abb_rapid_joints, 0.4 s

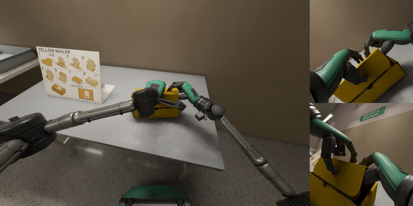R joints 16 35 -20 108 108 -18 -49, 553 -77 921, 46 74 -50, 59 17 79, 3, tips 10 37 123, 24 55 125, 4 55 124, -10 43 56, -22 42 51. L joints 67 31 -74 121 8 -79 69, 516 -26 926, 41 -10 -91, -88 21 -42, 49, tips 16 -17 124, 23 -82 125, 6 -81 124, -10 -42 60, -22 -41 55. Torso joints 218. Base. Head 0 38. Camera 153 0 1267, 68 0 -73, 0 -100 0
T_ROB_R: MoveAbsJ [16.3,35.3,-20.2,108.2,108.2,-17.6,-48.9], vmax, fine, tool0;
T_ROB_R: g_MoveTo 3.0;
T_ROB_R: Set_thumb [10.3,36.8,123.2];
T_ROB_R: Set_index [23.6,54.8,124.6];
T_ROB_R: Set_middle [4.2,55.0,123.8];
T_ROB_R: Set_ring [-10.0,43.4,55.9];
T_ROB_R: Set_little [-22.1,42.1,50.9];
T_ROB_L: MoveAbsJ [67.0,31.2,-73.6,121.0,8.4,-78.6,69.2], vmax, fine, tool0;
T_ROB_L: g_MoveTo 49.1;
T_ROB_L: Set_thumb [16.0,-17.4,124.2];
T_ROB_L: Set_index [23.4,-82.1,125.1];
T_ROB_L: Set_middle [5.8,-80.8,124.5];
T_ROB_L: Set_ring [-10.2,-41.5,60.5];
T_ROB_L: Set_little [-21.9,-40.5,54.9];
Set_torso [218.0];
Set_base [0.0,0.0,0.0];
Set_head [0.0,38.0];

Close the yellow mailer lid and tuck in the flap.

T_ROB_R: MoveAbsJ [16.2,36.1,-20.4,108.9,108.0,-17.2,-48.0], vmax, fine, tool0;
T_ROB_R: g_MoveTo 0.0;
T_ROB_R: Set_thumb [17.3,66.8,108.2];
T_ROB_R: Set_index [21.4,44.2,120.0];
T_ROB_R: Set_middle [4.9,40.8,115.8];
T_ROB_R: Set_ring [-10.0,43.6,55.6];
T_ROB_R: Set_little [-21.6,41.6,51.4];
T_ROB_L: MoveAbsJ [65.8,32.4,-74.0,121.3,5.6,-76.3,69.8], vmax, fine, tool0;
T_ROB_L: g_MoveTo 48.1;
T_ROB_L: Set_thumb [15.1,-18.1,124.3];
T_ROB_L: Set_index [23.6,-81.6,125.1];
T_ROB_L: Set_ring [-10.4,-41.7,59.9];
T_ROB_L: Set_little [-21.5,-40.6,55.0];
Set_base [0.0,0.1,0.0];
